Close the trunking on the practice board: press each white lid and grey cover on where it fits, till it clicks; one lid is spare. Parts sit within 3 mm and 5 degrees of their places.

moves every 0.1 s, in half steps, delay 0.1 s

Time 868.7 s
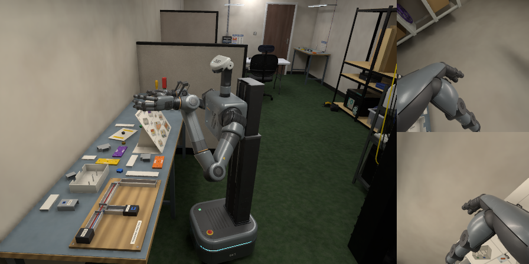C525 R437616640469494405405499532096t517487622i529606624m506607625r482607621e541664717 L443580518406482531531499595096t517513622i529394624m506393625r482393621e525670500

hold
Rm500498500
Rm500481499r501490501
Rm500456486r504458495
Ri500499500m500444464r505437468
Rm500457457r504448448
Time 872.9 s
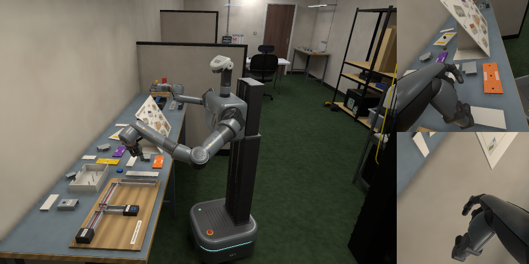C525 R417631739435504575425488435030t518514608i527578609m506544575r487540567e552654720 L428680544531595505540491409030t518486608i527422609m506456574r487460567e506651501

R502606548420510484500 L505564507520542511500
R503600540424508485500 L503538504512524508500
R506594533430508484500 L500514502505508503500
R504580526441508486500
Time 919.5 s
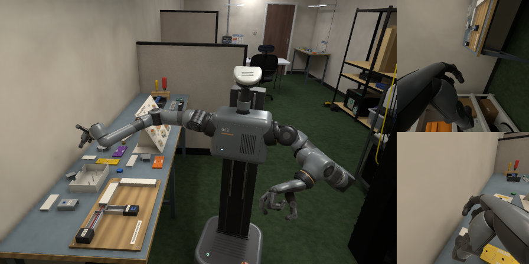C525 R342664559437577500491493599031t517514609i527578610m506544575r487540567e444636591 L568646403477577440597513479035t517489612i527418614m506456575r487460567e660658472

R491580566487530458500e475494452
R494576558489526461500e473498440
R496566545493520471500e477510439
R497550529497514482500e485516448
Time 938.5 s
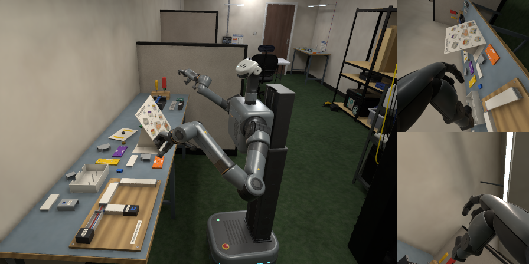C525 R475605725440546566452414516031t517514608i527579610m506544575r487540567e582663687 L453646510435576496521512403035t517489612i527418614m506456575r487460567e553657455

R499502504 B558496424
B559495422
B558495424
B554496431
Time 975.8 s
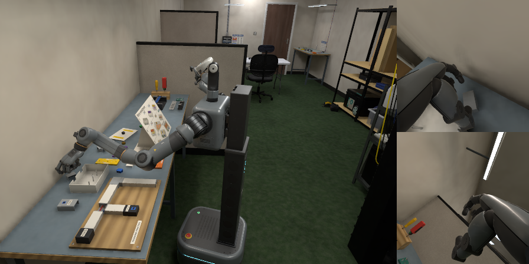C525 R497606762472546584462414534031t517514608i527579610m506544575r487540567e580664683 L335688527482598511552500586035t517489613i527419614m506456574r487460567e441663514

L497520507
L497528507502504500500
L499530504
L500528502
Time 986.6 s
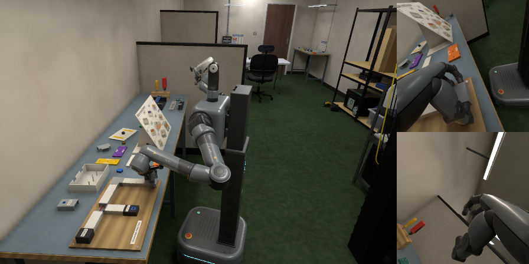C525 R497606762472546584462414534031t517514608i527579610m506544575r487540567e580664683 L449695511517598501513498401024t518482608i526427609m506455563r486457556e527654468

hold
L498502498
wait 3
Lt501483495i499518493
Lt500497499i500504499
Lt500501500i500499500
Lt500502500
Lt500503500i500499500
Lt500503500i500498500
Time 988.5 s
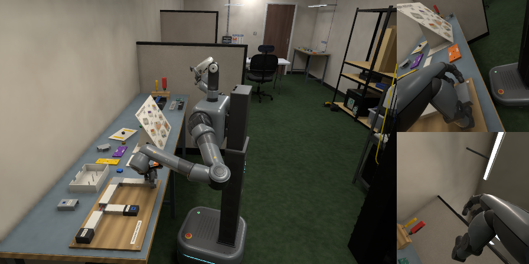C525 R497606762472546584462414534031t517514608i527579610m506544575r487540567e580664683 L449693510518598501513498401034t517489612i527418614m506458575r487460566e526653467

L443462548500490498500
L424478564500486500500m500500499
L413490574500482502500
L412496578502482502500
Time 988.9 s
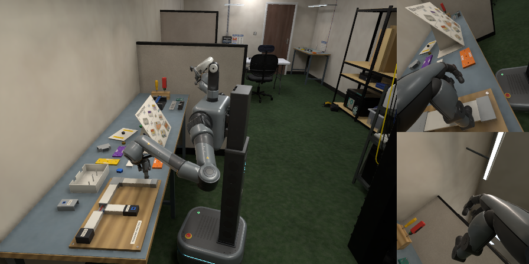C525 R497606762472546584462414534031t517514608i527579610m506544575r487540567e580664683 L438685520518598501520498402035t517489613i527418614m506456575r487460566e513652464

L412498578502482502500e398476497
L408498579502482502500
L408498577502482502500
L408498579502480502500
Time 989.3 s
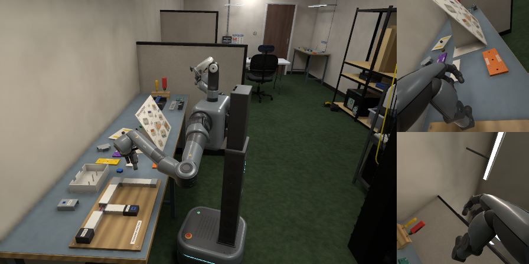C525 R497606762472546584462414534031t517514608i527579610m506544575r487540567e580664683 L419684537518598504532498405035t517489613i527418614m506456575r487460566e490648464

L410498579500480502500
L410498579500482502500
L410500579502482502500
L410500579502482502500
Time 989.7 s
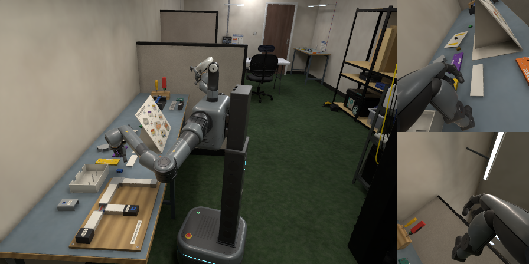C525 R497606762472546584462414534031t517514608i527579610m506544575r487540567e580664683 L400683554518598507545498411035t517489613i527418614m506456575r487460566e468647471

L411500581502482502500
L411500581502482502500
L411500581502482502500
L411498581500482502500
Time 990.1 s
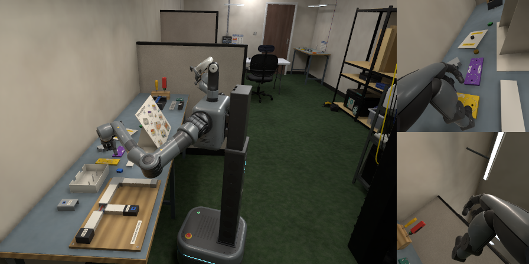C525 R497606762472546584462414534031t517514608i527579610m506544575r487540567e580664683 L380683571517598510557499418035t517489613i527418614m506456575r487460566e451652487

L411500581500484502500
L411500581500484502500
L414504578500482500500
L421510573500484500500
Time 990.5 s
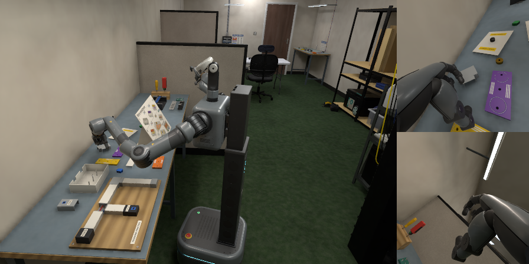C525 R497606762472546584462414534031t517514608i527579610m506544575r487540567e580664683 L361682588516598513566499425035t517489613i527418614m506456575r487460566e437652508

L436518562500486502500
L455526544500490502500
L474528525
L490518510500498502500
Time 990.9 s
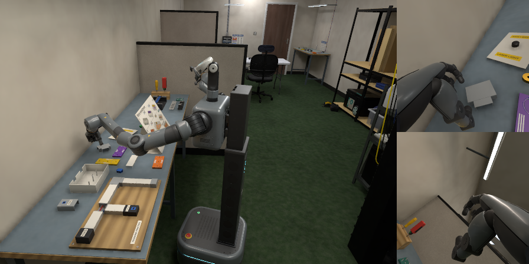C525 R497606762472546584462414534031t517514608i527579610m506544575r487540567e580664683 L347685601516598515574498432035t517489613i527418614m506456575r487460566e431648527

hold
hold
hold
L496512503
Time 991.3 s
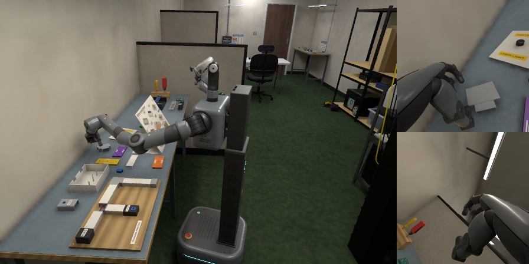C525 R497606762472546584462414534031t517514608i527579610m506544575r487540567e580664683 L345687602515598515574499433035t517489613i527418614m506456575r487460566e431648530

L493522505498502502500
L493530507
L493534505498502502500
L496532503
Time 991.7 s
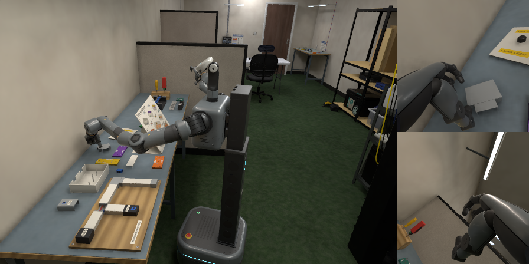C525 R497606762472546584462414534031t517514608i527579610m506544575r487540567e580664683 L344691603514598514574499432035t517489613i527418614m506456575r487460566e431648532

L501526504
L504520501
L504514501
hold
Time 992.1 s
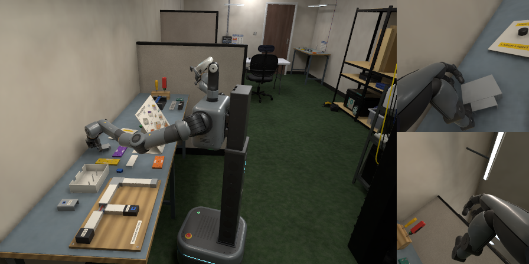C525 R497606762472546584462414534031t517514608i527579610m506544575r487540567e580664683 L344697604514598514573499432035t517489613i527418614m506456575r487460566e431650534

hold
hold
Lt500495495i500505495
L500500500t500489495i499511495
Lt500489496i499511496
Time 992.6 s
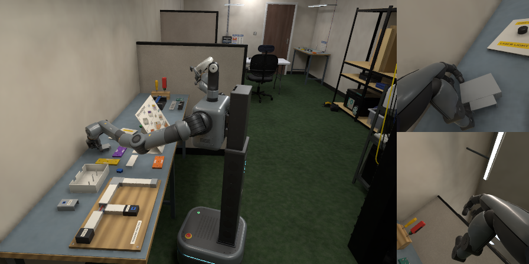C525 R497606762472546584462414534031t517514608i527579610m506544575r487540567e580664683 L344698604514598514573499432033t517488612i527420613m506456575r487460566e431650534

Lt500491499i499509499
Lt501490497i499509496m500500499r500500499
Lt503480494i499518491m500500497r500500497
Lt504472489i498526485
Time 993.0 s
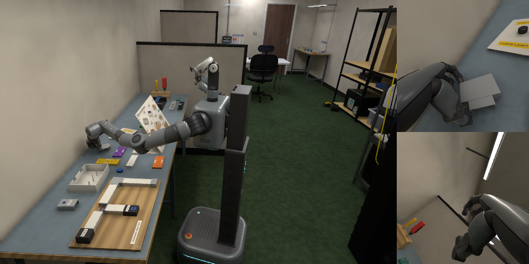C525 R497606762472546584462414534031t517514608i527579610m506544575r487540567e580664683 L344698604514598514573499432024t516482608i526426610m506456575r487460566e431650534

Li498525487m500500497r500500497
Lt504472489i498526486m500500497r500500497
Lm500500497r500500497
Lt505472489m500500497r500500497
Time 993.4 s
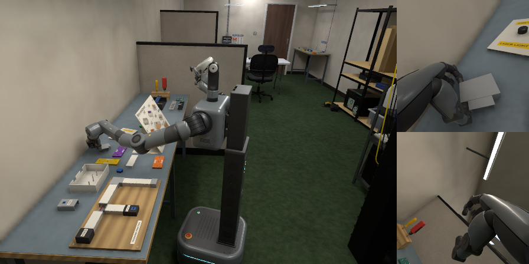C525 R497606762472546584462414534031t517514608i527579610m506544575r487540567e580664683 L344698604514598514573499432023t516481608i526426609m506456571r487460562e431650534

hold
Lm500500497r500499497
L502488500
L504468497
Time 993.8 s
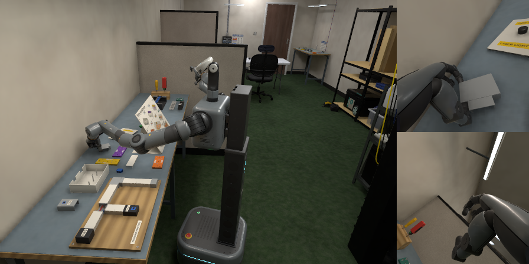C525 R497606762472546584462414534031t517514608i527579610m506544575r487540567e580664683 L344698604514598514573499432023t515481608i526426609m506456567r487459559e431650534

L505448483501496504500m500500497r500499499
L509436458500492510500
L508434428502486522500
L506440404502478534500
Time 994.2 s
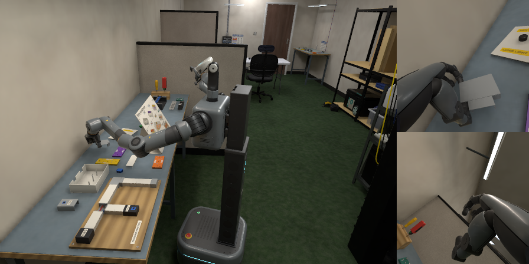C525 R497606762472546584462414534031t517514608i527579610m506544575r487540567e580664683 L345686598507599514576504435023t515481608i526426609m506456564r487458557e432650526

L507452391503476540500
L511458386505476542500
L515466386504476536500
L520474385503478528500e570508411
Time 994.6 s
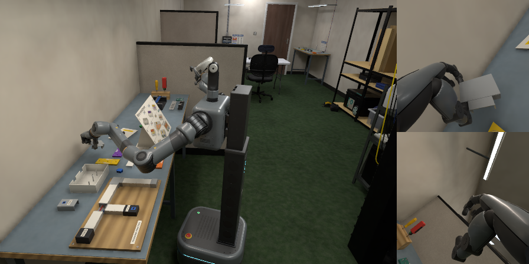C525 R497606762472546584462414534031t517514608i527579610m506544575r487540567e580664683 L346676574475596516582529450023t515481608i526426609m506456564r487458557e443656500

L524482382501478520500
L526488384500478512500
L530490383501478508500
L532492383501480506500
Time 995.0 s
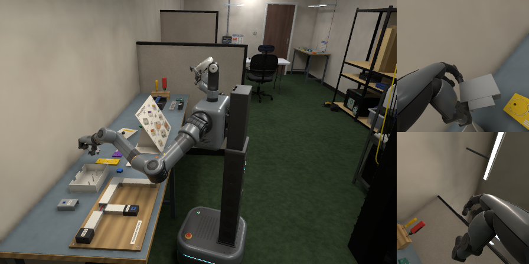C525 R497606762472546584462414534031t517514608i527579610m506544575r487540567e580664683 L351671550460591511584541464023t515481608i526426609m506456564r487458557e458657483

L534496382498480502500
L536496382498480500500
L538498382498480498500
L541500383499480496500
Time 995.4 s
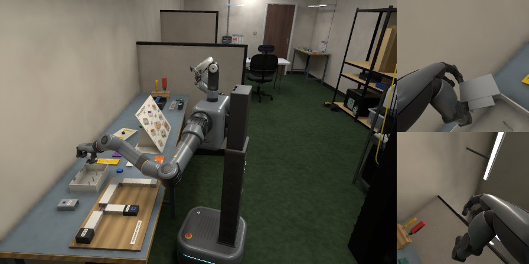C525 R497606762472546584462414534031t517514608i527579610m506544575r487540567e580664683 L359670525457590505587543476023t515481608i526426609m506456564r487458557e475654471

L543502383501480496500t506472488m500499500r500499499
L545506385505480493500
L547508386507480491500
L549510386508480486500
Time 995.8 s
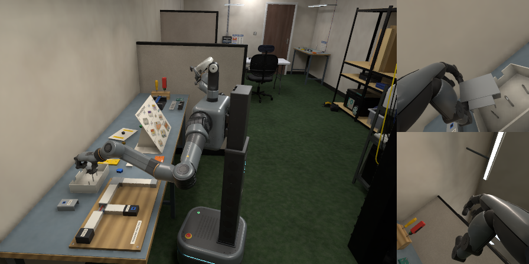C525 R497606762472546584462414534031t517514608i527579610m506544575r487540567e580664683 L368670500460592502591540490024t516481608i526426609m506455564r486457556e491651464

L553514387511482482500
L560518390515482479500
L565522393518482475500
L566526399519484470500
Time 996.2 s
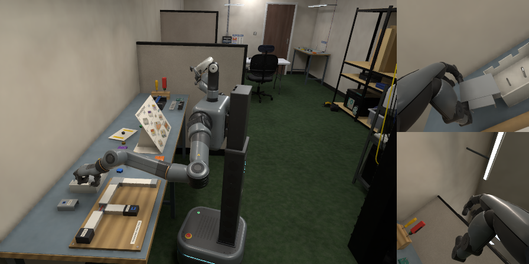C525 R497606762472546584462414534031t517514608i527579610m506544575r487540567e580664683 L380674477472596506596528505024t516481608i526426609m506455564r486457556e505647462

L563530408521486468500
L559536419519486470500
L548538437514490477500
L531538458509494484500
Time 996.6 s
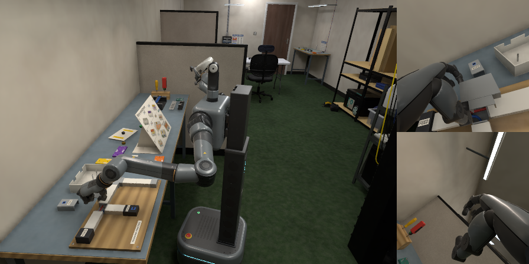C525 R497606762472546584462414534031t517514608i527579610m506544575r487540567e580664683 L394681458492598519598505518024t516481608i526426609m506455564r486457556e511644461

L516526477505496491500
L507512491
hold
hold
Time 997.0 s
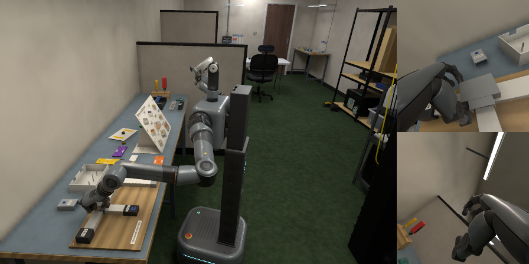C525 R497606762472546584462414534031t517514608i527579610m506544575r487540567e580664683 L398686454497598522598499520024t516481608i526426609m506455564r486457556e512645461

hold
L500508500497502496500
L500516500497504496500e495490497
L498516500
L500512500500502498500
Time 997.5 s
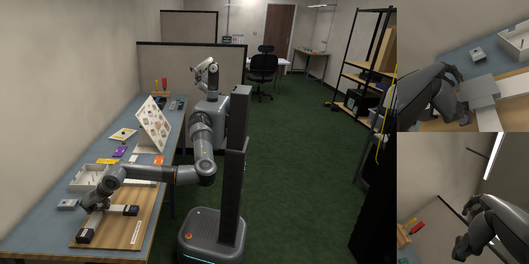C525 R497606762472546584462414534031t517514608i527579610m506544575r487540567e580664683 L398688454499598520598497518024t516481608i526426609m506455564r486457556e512644461

hold
hold
hold
L500502500500500502500
L500502500501500506500
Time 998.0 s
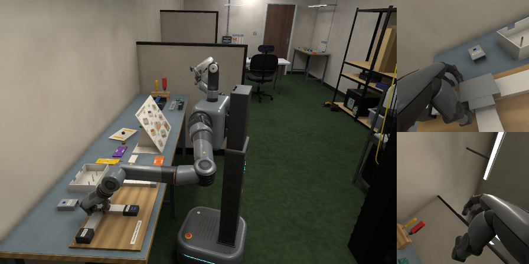C525 R497606762472546584462414534031t517514608i527579610m506544575r487540567e580664683 L398689454500598520598497518024t516481608i526426609m506455564r486457556e511644461

L502504502
L502504502
L500504500
hold
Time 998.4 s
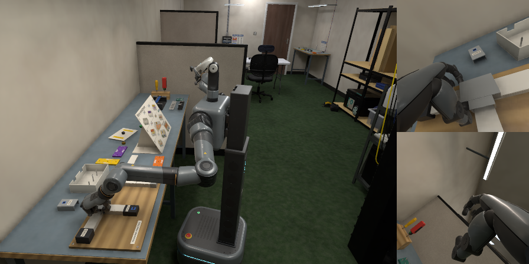C525 R497606762472546584462414534031t517514608i527579610m506544575r487540567e580664683 L398690454497598521598499518024t516481608i526426609m506455564r486457556e512645461

L500502500
L500502500
L500504500
L500506500t506472488
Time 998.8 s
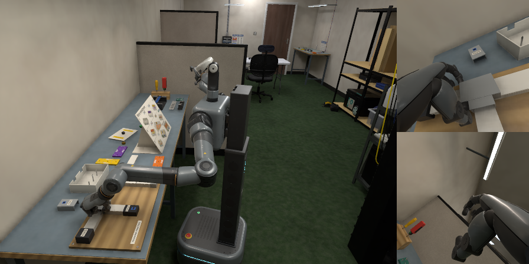C525 R497606762472546584462414534031t517514608i527579610m506544575r487540567e580664683 L398690454497598521598499518024t516481608i526426609m506455564r486457556e512645461

L500510500
L500510500
L500508500500498502500
L500510500
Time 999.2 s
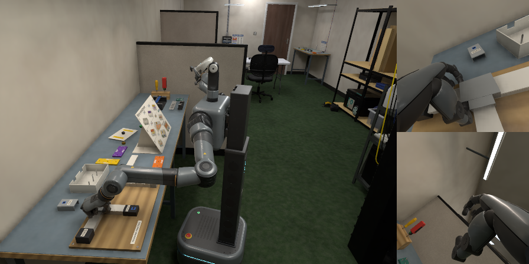C525 R497606762472546584462414534031t517514608i527579610m506544575r487540567e580664683 L398692454497598521598499518024t517481608i526426609m506455564r486457556e512646462

L500510500
L500510500
L500508500
L500506500
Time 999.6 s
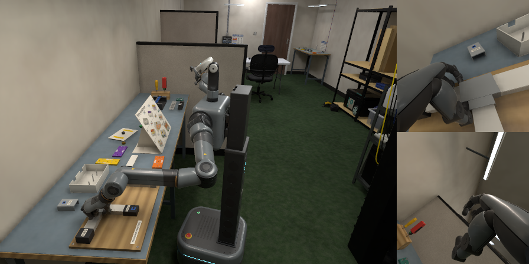C525 R497606762472546584462414534031t517514608i527579610m506544575r487540567e580664683 L398694454496598521598500518024t517481608i526426609m506455564r486457556e513646462

L500504500
L500504500
L500504500
L500504500
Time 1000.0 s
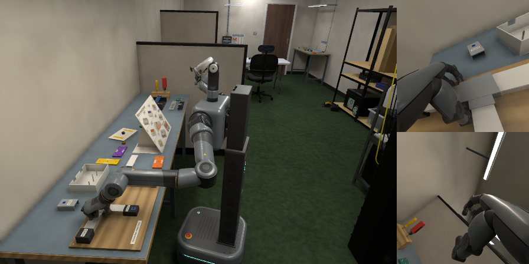C525 R497606762472546584462414534031t517514608i527579610m506544575r487540567e580664683 L398695454496598521598500518024t517481608i526426609m506455564r486457556e513647462

hold
L500500500
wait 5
L498500500500500500500t505475491i498523489
Lt502489498i499511497
Lt500501500i500500501
Li500499500
Lt500502500i500498500
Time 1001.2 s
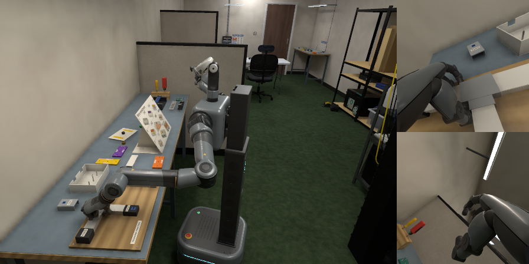C525 R497606762472546584462414534031t517514608i527579610m506544575r487540567e580664683 L398695454497598521598500518024t517482608i526426610m506455564r486457556e512647462

Lt500502500i500498499
Lt500504501i500496501
Lt500504501i500496501
Li500498501m500501502r500501502
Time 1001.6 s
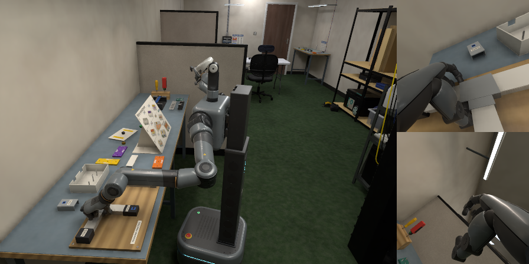C525 R497606762472546584462414534031t517514608i527579610m506544575r487540567e580664683 L398695454497598521598500518030t516485609i527422610m506455564r486457556e512647462

L500490500t501501500m500500506r500501505
L500478498m500500506r500501505
L500474500m500500505r500501505
L503478508m500501504r500501504
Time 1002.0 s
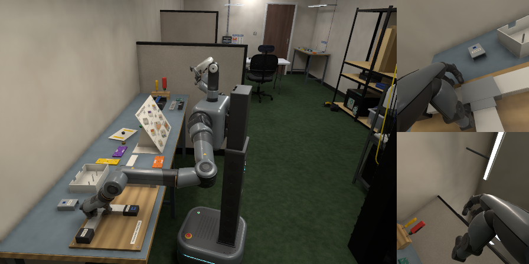C525 R497606762472546584462414534031t517514608i527579610m506544575r487540567e580664683 L397692454496598521598500518032t517487609i527421611m506456569r487458561e512646462

L505486519496504501500t500499500m500501504r500501504
L506496532494508499500
L504500526m500500502r500500502
hold
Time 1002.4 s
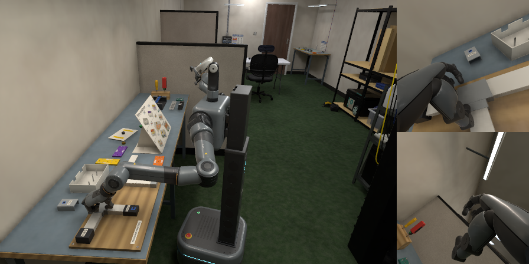C525 R497606762472546584462414534031t517514608i527579610m506544575r487540567e580664683 L399690458497598518599500515031t517486609i527421611m506457573r487460565e514645462

L500500502m500500501r500500501
hold
Lt500499499i500502498
L503500504t500495498i500505498
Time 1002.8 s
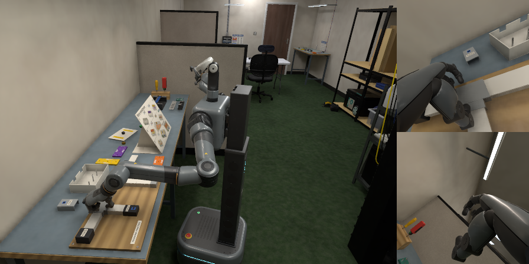C525 R497606762472546584462414534031t517514608i527579610m506544575r487540567e580664683 L399690459497598518599500515031t517486609i527421611m506457574r487459566e514645462

L503500508498502502500
L504500511496502503500i500505500
L502500512496502501500t500499500i500501500
L502500512498502500500t500492499i499508498m500500499r500500499
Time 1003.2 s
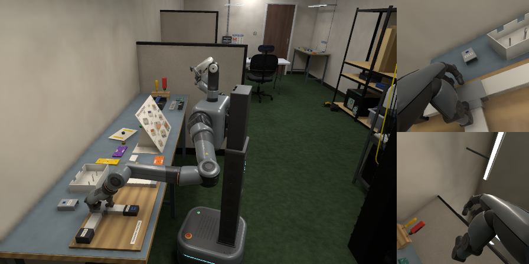C525 R497606762472546584462414534031t517514608i527579610m506544575r487540567e580664683 L399690461496599517599501514023t517482607i526426609m506457575r487459566e515646462

L501504508500502500500t500497500i500502500m500499500r500500501
L500508502t500495499i499507498m500500499r500500499
L500510500t500503501i500498501m500500501r500500501
L500510500t500502501
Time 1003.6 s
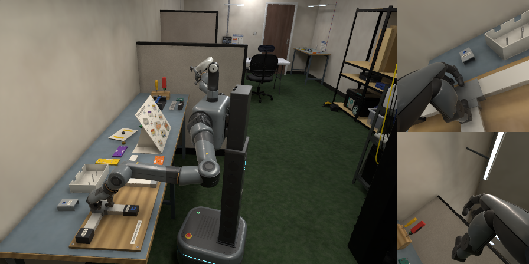C525 R497606762472546584462414534031t517514608i527579610m506544575r487540567e580664683 L400691462497599516599501513016t517477607i526432608m506456574r487459566e515646462

L500510500
L502514500
L502518500
L502522500t500502501
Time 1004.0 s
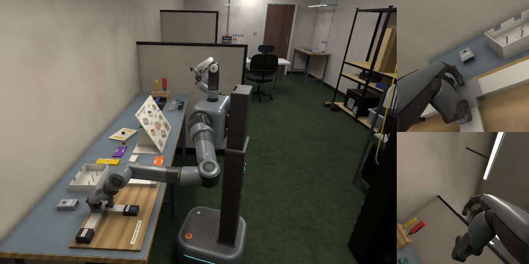C525 R497606762472546584462414534031t517514608i527579610m506544575r487540567e580664683 L399692462496599516599502513018t517478607i526429608m506456575r487459567e515646462

L502526498t500502502
L502530498t500502502
L502534498i500499502
L502538498t500502503
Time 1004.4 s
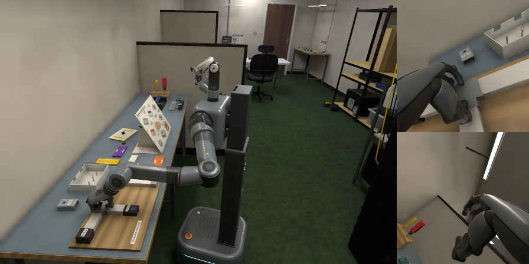C525 R497606762472546584463414535031t517514608i527579610m506544575r487540567e580664683 L399692462496599516599502513019t517478606i526429607m506456575r487459567e515647462

L502542498i500499503
L502548498t500503504
L493508495500500500500i500498503
hold
